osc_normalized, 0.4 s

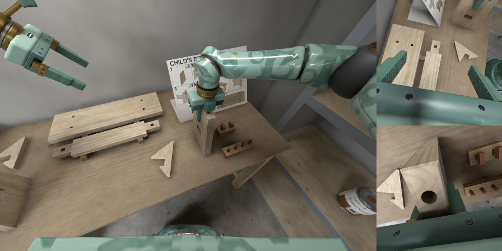R 509 -58 928, 1 0 -100, 29 -96 0, 28. L 514 304 1112, 22 -57 -79, -93 -36 -1, 110. Base. Head 0 52. Camera 157 0 1329, 61 0 -79, 0 -100 0

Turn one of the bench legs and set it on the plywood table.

[-0.113, 0.009, 0.167, -0.006, 0.001, -0.286, 1.00, 0.000, 0.000, 0.000, 0.000, 0.000, 0.000, -1.00, 0.000, 0.000, 0.000, 0.000, 0.000]
